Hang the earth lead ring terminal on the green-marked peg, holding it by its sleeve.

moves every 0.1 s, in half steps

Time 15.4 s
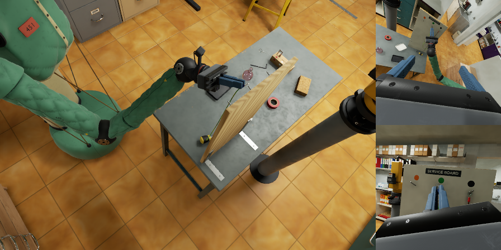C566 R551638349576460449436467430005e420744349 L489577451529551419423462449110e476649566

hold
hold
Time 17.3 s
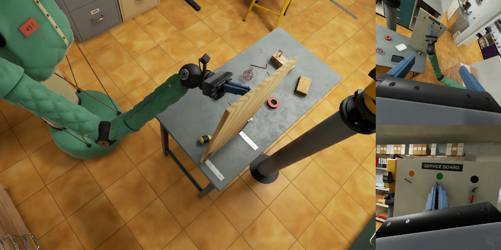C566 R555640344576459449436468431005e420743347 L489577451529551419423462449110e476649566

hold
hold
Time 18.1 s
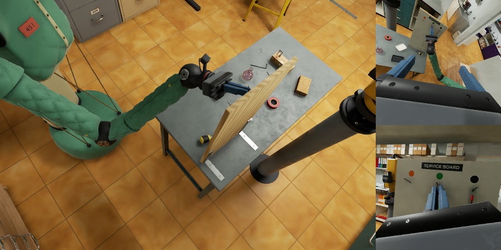C566 R555640344576459449436468431005e420743347 L489577451529551419423462449110e476649566

hold
hold
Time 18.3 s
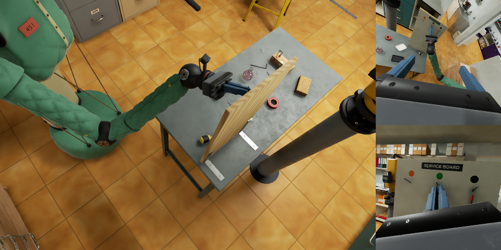C566 R555640344576459449436468431005e420743347 L489577451529551419423462449110e476649566

hold
hold
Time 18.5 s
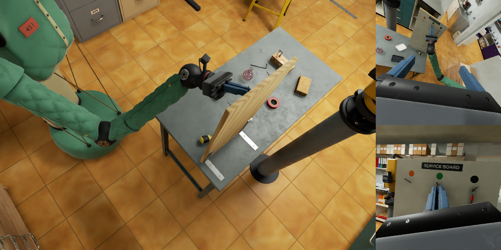C566 R555640344576459449436468431005e420743347 L489577451529551419423462449110e476649566

hold
hold
R497498497500500500534
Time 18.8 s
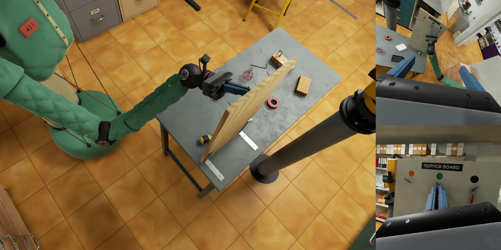C566 R555640344576459449436468431005e420743347 L489577451529551419423462449110e476649566

hold
hold
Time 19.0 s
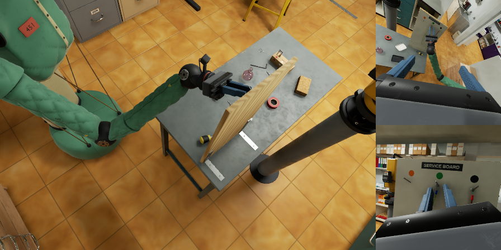C566 R555640344576460449436468431036e420743347 L489577451529551419423462449110e476649566

hold
hold
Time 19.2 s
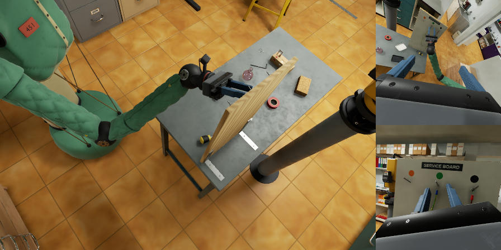C566 R555640344576460449436468431039e420743347 L489577451529551419423462449110e476649566

hold
R492498503501500498511
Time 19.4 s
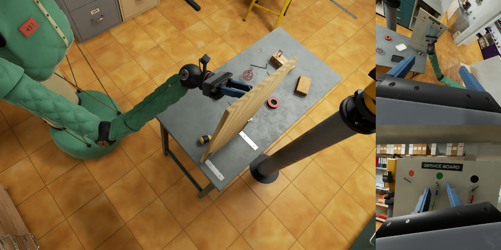C566 R555640344576459449436468431048e420743347 L489577451529551419423462449110e476649566

R480504512
R466510524500500500516
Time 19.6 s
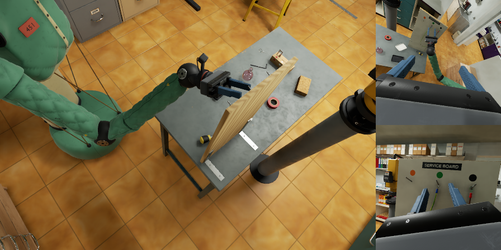C566 R552641346575459448435468431060e419744347 L489577451529551419423462449110e476649566

R455512535
R447512544
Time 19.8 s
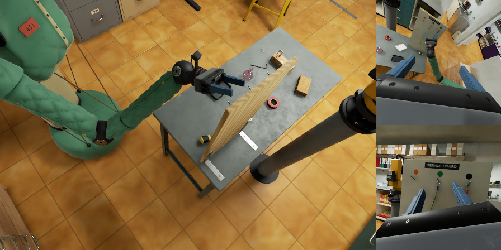C566 R547643351576460449436468431066e416747349 L489577451529551419423462449110e476649566

R443510551
R443510551
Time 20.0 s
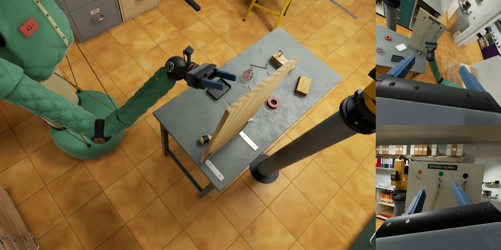C566 R543644355576460449436468430066e412750352 L489577451529551419423462449110e476649566

R450508547
R458506540
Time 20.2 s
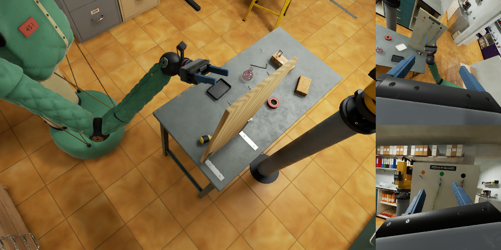C566 R537645361576460449436468430066e409753355 L489577451529551419423462449110e476649566

R466502531
R476500519
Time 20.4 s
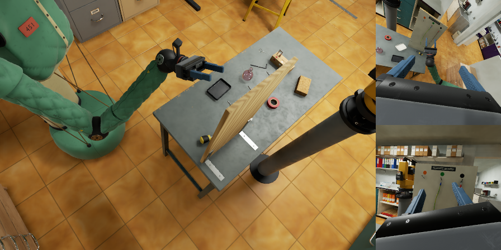C566 R533646365576460449436468431066e407754357 L489577451529551419423462449110e476649566

R489498507
hold
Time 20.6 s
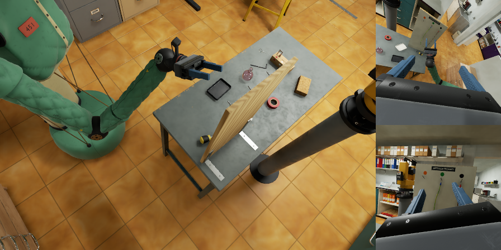C566 R532646365576460448435468431066e406755358 L489577451529551419423462449110e476649566

hold
R497496500
hold
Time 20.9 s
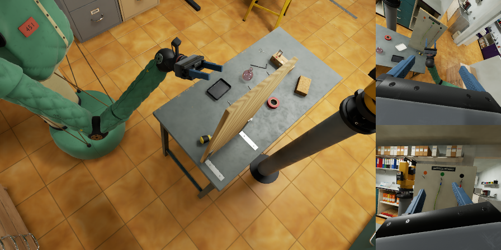C566 R532646365576460448435468431066e406754358 L489577451529551419423462449110e476649566

hold
hold
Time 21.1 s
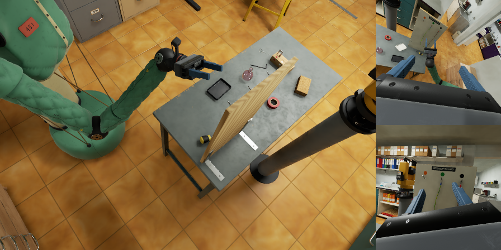C566 R532646366576460448435468431066e406754358 L489577451529551419423462449110e476649566

hold
hold
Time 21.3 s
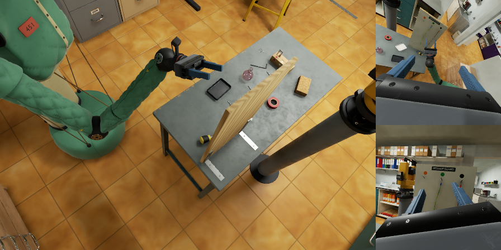C566 R532646366576460448435468431066e406754358 L489577451529551419423462449110e476649566

hold
hold
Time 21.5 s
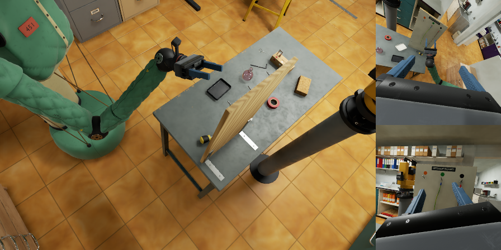C566 R532646366576460448435468431066e406754358 L489577451529551419423462449110e476649566

hold
hold
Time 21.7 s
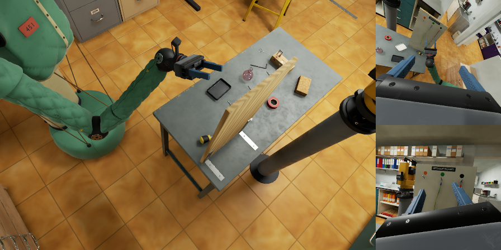C566 R532646366576460448435468431066e406754358 L489577451529551419423462449110e476649566

done
